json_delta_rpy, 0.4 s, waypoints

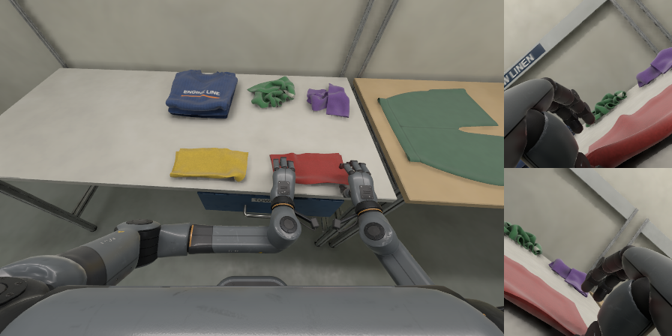R 464 -312 860, 71 -5 -70, 70 -4 71, 53, tips 17 12 123, 27 81 124, 6 81 124, -16 80 121. L 477 -111 859, 71 -4 -70, -70 5 -71, 52, tips 17 -13 123, 27 -81 125, 6 -81 124, -16 -81 121. Base. Head 0 55. Camera 122 0 1402, 57 0 -82, 0 -100 0

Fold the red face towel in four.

{"right": {"position": {"x": -9.4, "y": 1.4, "z": 0.7}, "grip": 0.54, "thumb": {"thumb_x": 0.0, "thumb_y": 1.0, "thumb_z": 0.0}, "index": {"index_x": 0.3, "index_y": 0.0, "index_z": 0.0}, "middle": {"middle_x": 0.0, "middle_y": 0.2, "middle_z": 0.0}, "ring": {"ring_x": -0.5, "ring_y": 0.4, "ring_z": 0.0}}, "left": {"position": {"x": -9.5, "y": -1.1, "z": -0.3}, "grip": 0.55, "thumb": {"thumb_x": 0.1, "thumb_y": 1.5, "thumb_z": 0.3}, "index": {"index_x": -0.1, "index_y": 0.4, "index_z": 0.1}, "middle": {"middle_x": 0.0, "middle_y": -0.3, "middle_z": -0.2}, "ring": {"ring_x": -0.2, "ring_y": -0.4, "ring_z": -0.1}}}
